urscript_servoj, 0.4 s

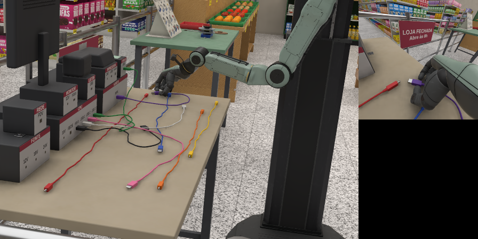R joints 101 15 86 -13 -57 59, -56 -648 0, 24 -41 -88, -85 -53 1, 11, tips 22 35 129, 23 78 130, 8 52 89, -14 48 79. Torso joints 653. Base. Camera 2211 -177 574, -95 -15 -28, -18 98 7
servoj([1.7699, 0.2630, 1.4950, -0.2257, -0.9865, 1.0286])
rq_move(230)
set_thumb([0.022, 0.035, 0.129])
set_index([0.023, 0.078, 0.130])
set_middle([0.008, 0.052, 0.089])
set_ring([-0.014, 0.048, 0.079])
set_torso([0.653])
set_base([0.000, 0.000, 0.0000])

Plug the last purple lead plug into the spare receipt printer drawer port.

servoj([1.7697, 0.2631, 1.4790, -0.2289, -0.9709, 1.0344])
rq_move(238)
set_thumb([0.022, 0.038, 0.129])
set_index([0.023, 0.074, 0.130])
set_middle([0.008, 0.053, 0.090])
set_ring([-0.014, 0.049, 0.079])
set_base([0.000, 0.000, 0.0002])
